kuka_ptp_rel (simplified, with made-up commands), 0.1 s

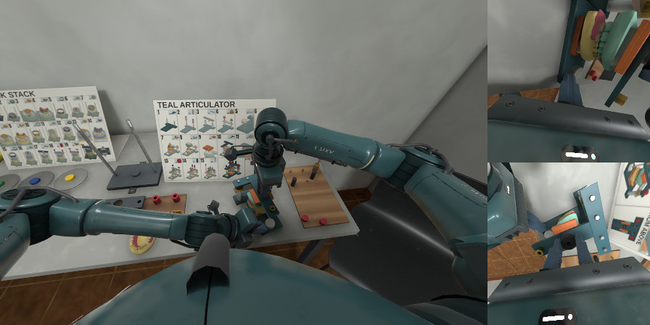R joints 63 33 -69 113 -109 103 160, 395 -105 120, 0 0 -100, 100 6 0, 26. L joints 64 25 -108 116 -157 35 -47, 320 -94 29, 20 -72 -67, 18 -64 74, 0. Torso joints 406. Base. Head -8 46. Camera 108 -11 534, 69 -10 -72, -14 -99 0

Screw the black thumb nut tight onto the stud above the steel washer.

R: GRIP(20.0)
